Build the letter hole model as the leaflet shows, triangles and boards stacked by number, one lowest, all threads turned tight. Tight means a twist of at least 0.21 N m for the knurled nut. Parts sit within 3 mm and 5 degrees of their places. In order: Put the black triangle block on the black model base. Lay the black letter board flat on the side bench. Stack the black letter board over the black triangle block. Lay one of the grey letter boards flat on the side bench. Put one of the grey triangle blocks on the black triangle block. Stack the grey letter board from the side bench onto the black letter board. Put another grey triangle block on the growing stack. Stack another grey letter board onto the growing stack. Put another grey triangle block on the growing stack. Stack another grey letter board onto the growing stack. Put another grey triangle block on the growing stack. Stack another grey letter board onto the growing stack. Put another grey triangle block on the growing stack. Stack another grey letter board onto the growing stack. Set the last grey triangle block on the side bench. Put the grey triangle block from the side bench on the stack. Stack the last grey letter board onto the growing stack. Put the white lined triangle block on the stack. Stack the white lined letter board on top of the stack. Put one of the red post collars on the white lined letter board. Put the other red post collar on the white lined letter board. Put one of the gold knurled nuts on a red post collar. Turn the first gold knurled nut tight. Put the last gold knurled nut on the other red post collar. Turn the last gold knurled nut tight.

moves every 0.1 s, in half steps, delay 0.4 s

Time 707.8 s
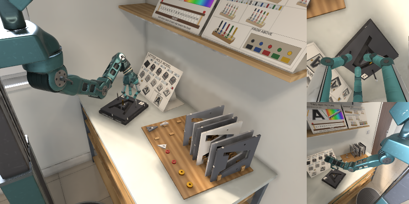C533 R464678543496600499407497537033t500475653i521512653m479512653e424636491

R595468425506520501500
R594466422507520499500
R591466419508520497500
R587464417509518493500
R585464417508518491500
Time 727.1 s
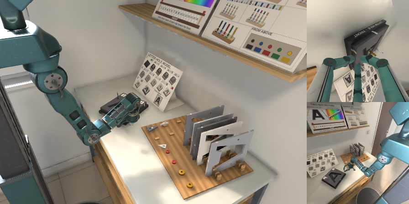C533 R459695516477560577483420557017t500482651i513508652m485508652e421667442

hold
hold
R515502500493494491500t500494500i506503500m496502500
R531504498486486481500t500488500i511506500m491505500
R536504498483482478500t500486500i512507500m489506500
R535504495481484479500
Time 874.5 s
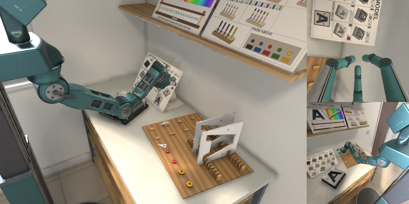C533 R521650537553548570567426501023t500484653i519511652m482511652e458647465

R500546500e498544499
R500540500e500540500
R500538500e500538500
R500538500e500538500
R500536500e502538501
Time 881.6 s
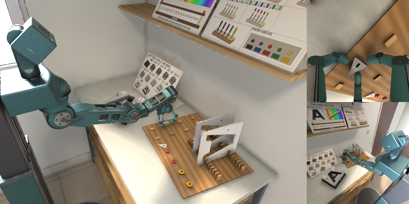C533 R516712515510598486557482420047t500468636i527516636m473516636e466658471

Ri496498500m504498500
Ri496498500
Rt500503500i496498500m504498501
Ri496498500
Rt500503500i496498500m504498501
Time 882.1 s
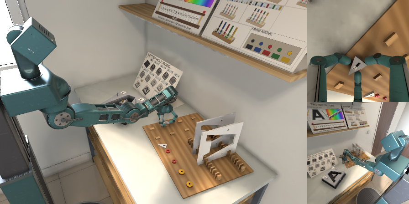C533 R516712514510598485557482420037t500474636i522513636m476514636e466658471

Rt500503500i499500500m504498501
Rt500504500
Ri500500499m504498500
Rt500504500m504498500
Rt500499500i498499499m500500501
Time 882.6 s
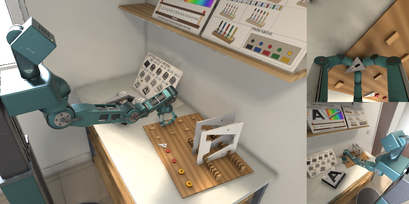C533 R516712514511598485557482420028t500478636i518511637m479512636e466658471

Rt500502498i493496496m504498498
hold
hold
Rt500503498i493496496m504498498
Rm505497498
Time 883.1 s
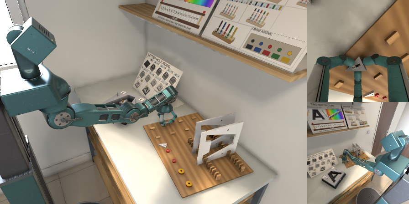C533 R516712514511598486557482420025t500481636i519511637m482510636e466658471

Rt500504498i492495496
Ri492495495m506496498
R498498499t500505497m506496497
R498490499i491495494m507496497
R500470500t500506497i490494494m507495496
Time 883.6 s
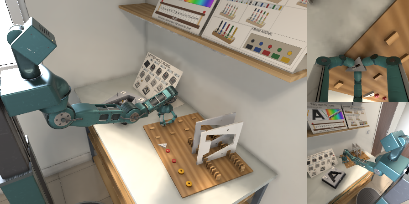C533 R516712515511598486557482420022t500482635i518510636m483510634e466658471

R500446500t500505497i492495495m506496497
R500448500m506496497
R500472500i493496496m506496497
Rm506496497
hold
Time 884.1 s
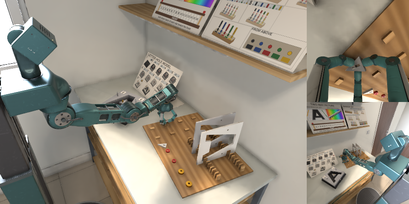C533 R516706514510598486557482420021t500482636i516510636m483510635e467657471

hold
R500496500
R500484500e500482500
R500468500t500506496m506495496e500466500
R500454500m506495496e500456500
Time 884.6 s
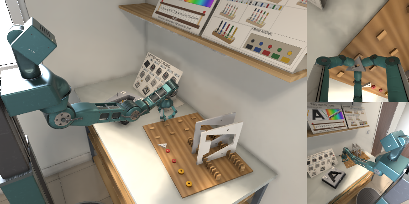C533 R516702514510598486557482420021t500482636i516510636m483510635e467656472

R498446499m506495496e502454501
R498450499m506495497e502454501
R500454500m506495497e500454500
R500456500m506495497e500454500
R500462500m506495496e500456500
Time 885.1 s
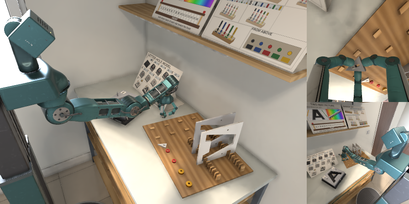C533 R516693514510598486557482420021t500482636i517510636m483510635e467647472

R500478500m505494496e498468499
Rt500506495m505494496e500486500
Ri494495496m505494496
Ri494495497m505494497
Ri494495497m505494497
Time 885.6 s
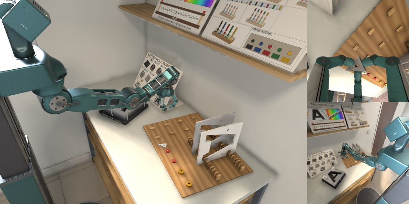C533 R516682515510598486557482420021t500482636i517510636m483510635e467637472

Ri494495497m505494497
R492504494504504502500i494495496m505494496
R473514482512514503500i494495496m505494496
R456524470516522503500i494495496m505494496
R449526467521526502500t500507495i493495496m506493496
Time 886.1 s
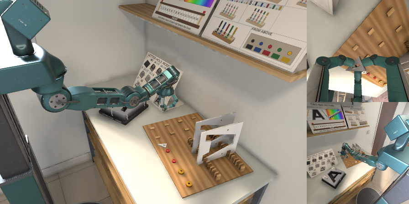C533 R516682515510598485557482420021t500482636i517510636m483510635e467636472

R447526467523526503500t500508494i492494495m507493495
R447528467522526505500t500509494i490493494m508492494
R447528467520526504500i490493494m508492494
R446528468520526504500i491493494m508492494
R446528468520526504500t500507494i493495496m506493496
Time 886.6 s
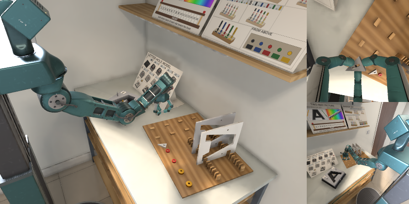C533 R507687509507600498543495410021t500482636i517510636m484510635e461654464

R447528467522526505500t500506495i495496497m505494497
R447528467522524505500i495496497m505494497
R449528467520524504500i495495497m505494497
R449528467521526502500i495495497m505494497
R446528468521526502500i495495497m505493497
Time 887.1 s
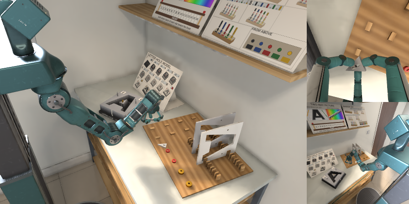C533 R492695500505599516520515403021t500482636i517510636m484509635e445674450

R450528470518522503500i495495497m505493497
R460528477510512502500t500507495i495495497m505493497
R468526482504504502500i495495496m505493496
R473524486i495495497m505493496
R477522488i495495497m505493496
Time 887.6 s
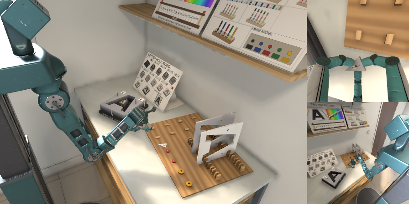C533 R478702492508594534496534406021t500482636i517510636m483510635e423687435

R486520492i495495497m505493496
R493518495i495495497m505493497
R497516497i495495497m504493497
R498516499t500507494i495495497m505493496
R500512500i495495497m505493496
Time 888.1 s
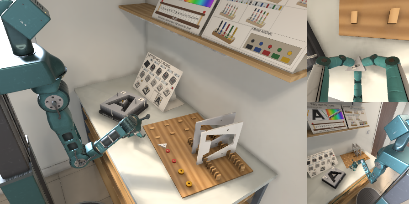C533 R470709488508593537492537407021t500482636i517510637m484510635e409690429

R500510500i495495497m505493496
R500508500i495495496m505493496
R500508500i495495496m505493496
Ri494495496m505492496
Rt500508494i494495497m505492496
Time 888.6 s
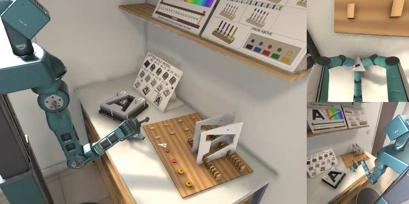C533 R470713487508593536492537407021t500482636i517510637m484510635e406690428

Ri494494496m506492496
Ri493494496m506492496
Rt500506496i496496497m504495497
Rt500501499i499499499m501499499
Rt500499500i501500500m499500500
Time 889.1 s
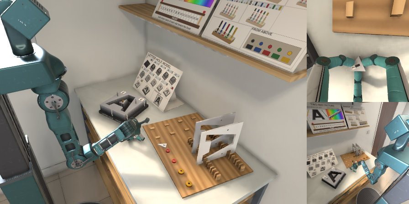C533 R470714487508593536492537407021t500482636i517510637m484509635e406690428

Rt500498500i501501500m499501500
Rt500498500i502501500m498501500
Rt500497500i502501500m498501500
Rt500493500i506503500m493504501
Rt500491500i507504500m489506501
Rm488507502
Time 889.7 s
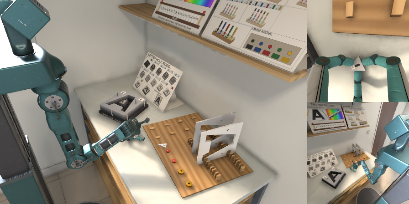C533 R470714487508593536492537407024t500480636i518510637m483510635e406690428

Rt500496500i504502500m489506502
Rm491505503
Rm492504503
hold
hold
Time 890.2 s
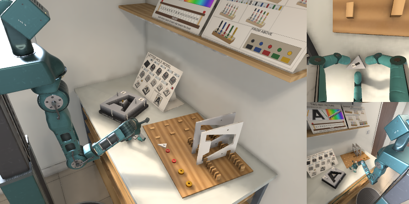C533 R470713487508593536492537407043t500470636i525515637m474515634e406690428

Rm494503504
Rm495503504
R498504499
R498498499m495503504
R498494499m496503504
R500490500
R500482500m499500502
R500464500m504498499
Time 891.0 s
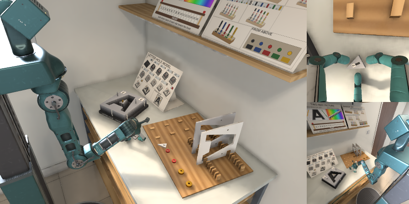C533 R470713487508593536492537407047t500470636i526515637m471517636e407690428

R500450500m506496498
R500444500m506497497
R500452500
R500474500
R500492500
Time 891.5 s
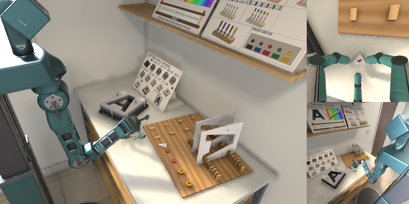C533 R470707487508593536492537407048t500470636i526515637m469518639e408690429

hold
hold
R500498500
R500488500e500490500
R500472500e500472500
R500458500e500460500
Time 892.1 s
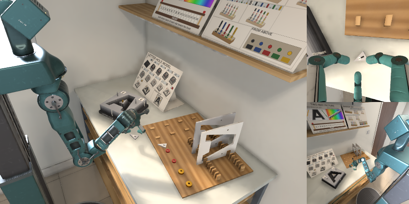C533 R470699487508593536492537407044t500470636i526515637m474515636e413690430

R500448500e506456502
R500448500e506456502
R502454501e502456501
R500458500e500456500
R500462500e496458498
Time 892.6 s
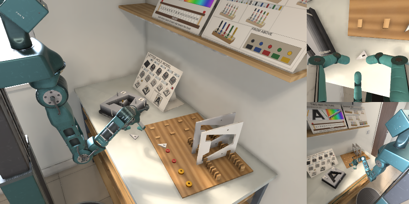C533 R470692487508593536492537407044t500470636i526515637m474515636e413684431

R500472500e491460496
R500486500e493476497
hold
hold
hold
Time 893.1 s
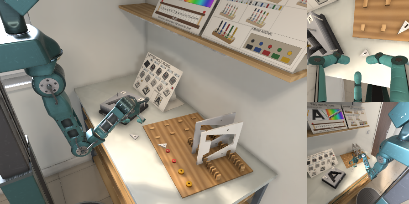C533 R470680487508593536492537407044t500470636i526515637m474515636e414673431

hold
R501516503493500501500i497499500m502499500
R502534505485498505500t500502500m503499500
R504554506475496507500
R504568506466496507500
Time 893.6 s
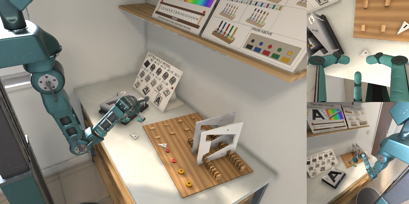C533 R470679487508593536492537407044t500470636i526515637m474515636e413670431

R500568504466496507500t500504499i496498498m503498498
R498556504470496505500t500501500i500500499m501500500
R497542501475496502500i501500500
R496530498482496501500m499501501
R498516499491498501500
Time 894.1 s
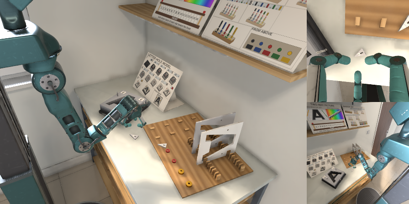C533 R470692488503599516493517402039t500472636i524514637m476514636e415669433

hold
hold
hold
R500516500
R501534498502500501500
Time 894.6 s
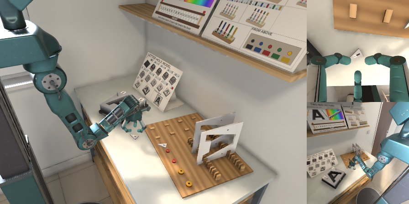C533 R470701487500600499496499400038t500473636i524514636m477513636e418668437

R499542497
R500538500
R500536500
R500536500
R500530500
R500522500
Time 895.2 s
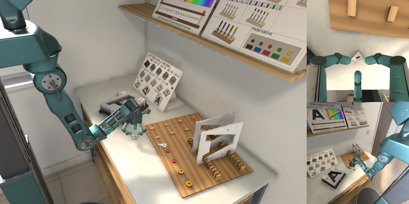C533 R470708487500600500496500400038t500473636i524514636m477514636e415669435

R500512500
hold
hold
Rt500505500i496498500m504498500
hold
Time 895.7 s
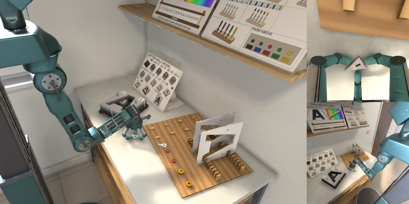C533 R470715487500600500496500400038t500473636i524514636m477514636e414669434

hold
Rt500503501i496498501m504498501
hold
Rt500503501i496498501m504498501
Rt500503500i496498500m504498500
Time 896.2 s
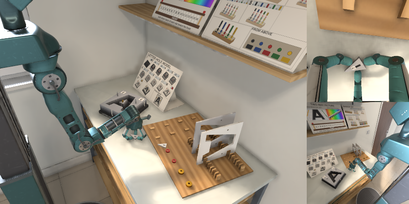C533 R470715487500600501496501400031t500477636i521512636m480512636e414669434

Rt500500499i498499499m502499499
Rt500503497i494496496m506496496
Rt500507495i490494493m510494493
Rt500508495i489494492m511494492
Ri490494493
hold
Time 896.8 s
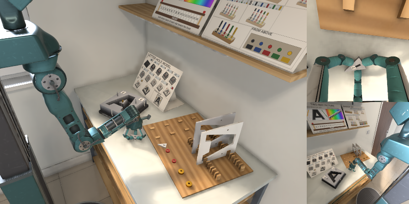C533 R470715487500600501496501400024t500480636i517510636m483510636e414669434

hold
R500492500
R500480500
R500458500
R500444500
R500460500
R500484500
